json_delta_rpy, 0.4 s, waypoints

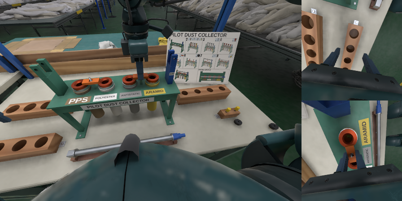R 425 -27 241, 0 0 -100, -100 0 0, 23. L 316 430 164, 1 0 -100, -100 0 -1, 70. Base. Head -10 48. Camera 107 -13 450, 66 -11 -75, -17 -99 0

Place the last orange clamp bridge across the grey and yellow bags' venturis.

{"right": {"position": {"x": 0.1, "y": 0.1, "z": -3.8}, "rotation": {"roll": 0.0, "pitch": 0.0, "yaw": -0.3}, "grip": 0.16}, "left": {"position": {"x": -0.1, "y": 0.0, "z": 0.1}}, "base": {"forward": 0.0, "left": 0.1, "turn_left": 0.0}}
